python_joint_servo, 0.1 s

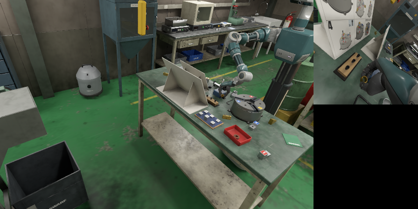R joints 85 15 -117 86 -112 94 -26, 533 -74 890, 0 0 -100, 24 -97 0, 14, tips 16 30 124, 24 58 126, 6 60 125, -9 41 58, -21 40 52. Torso joints 782. Base. Camera 1586 723 1618, -42 -70 -58, -88 47 6
arm.servo_j([1.476, 0.265, -2.045, 1.505, -1.952, 1.643, -0.462])
arm.gripper.move(0.014)
arm.move_thumb(0.016, 0.030, 0.124)
arm.move_index(0.024, 0.058, 0.126)
arm.move_middle(0.006, 0.060, 0.125)
arm.move_ring(-0.009, 0.041, 0.058)
arm.move_little(-0.021, 0.040, 0.052)
torso.move(0.782)
base.move(0.000, 0.000, 0.000)

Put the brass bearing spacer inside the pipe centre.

arm.servo_j([1.578, 0.384, -2.042, 1.714, -1.950, 1.678, -0.477])
arm.gripper.move(0.000)
arm.move_thumb(0.017, 0.044, 0.120)
arm.move_index(0.022, 0.050, 0.123)
arm.move_middle(0.006, 0.053, 0.122)
arm.move_ring(-0.009, 0.041, 0.057)
arm.move_little(-0.021, 0.041, 0.052)
